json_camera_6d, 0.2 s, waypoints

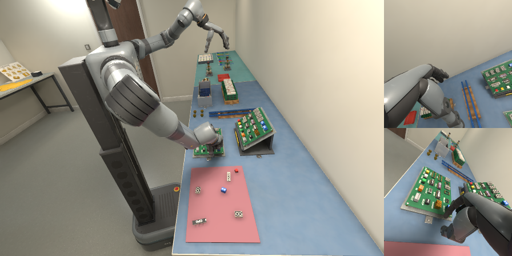R 106 118 861, 12 82 56, 42 -55 72, 7, tips 17 30 122, 25 64 124, 6 44 73, -13 40 66. L 133 -430 942, 12 82 56, -97 22 -12, 96, tips 17 13 122, 29 -106 123, 6 -107 125, -18 -107 121. Base. Camera 1509, -12 -82 -56
{"right": {"position": [0.106, 0.118, 0.861], "rotation": [-0.901, -0.145, 0.410, 0.417, -0.551, 0.722], "gripper": 0.007, "thumb": [0.017, 0.030, 0.122], "index": [0.025, 0.064, 0.124], "middle": [0.006, 0.044, 0.073], "ring": [-0.013, 0.040, 0.066]}, "left": {"position": [0.133, -0.430, 0.942], "rotation": [0.218, 0.523, -0.824, -0.968, 0.222, -0.115], "gripper": 0.096, "thumb": [0.017, 0.013, 0.122], "index": [0.029, -0.106, 0.123], "middle": [0.006, -0.107, 0.125], "ring": [-0.018, -0.107, 0.121]}, "base": [0.000, 0.000, 0.000]}

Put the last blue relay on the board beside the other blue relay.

{"right": {"position": [0.110, 0.143, 0.815], "rotation": [-0.838, -0.216, 0.500, 0.531, -0.528, 0.663], "gripper": 0.012, "thumb": [0.017, 0.027, 0.123], "index": [0.026, 0.066, 0.125], "middle": [0.006, 0.044, 0.076], "ring": [-0.013, 0.040, 0.067]}, "left": {"position": [0.132, -0.430, 0.942], "rotation": [0.218, 0.524, -0.824, -0.968, 0.224, -0.114], "gripper": 0.096, "thumb": [0.017, 0.013, 0.122], "index": [0.029, -0.106, 0.123], "middle": [0.006, -0.107, 0.125], "ring": [-0.018, -0.107, 0.121]}, "base": [0.000, 0.000, 0.000]}
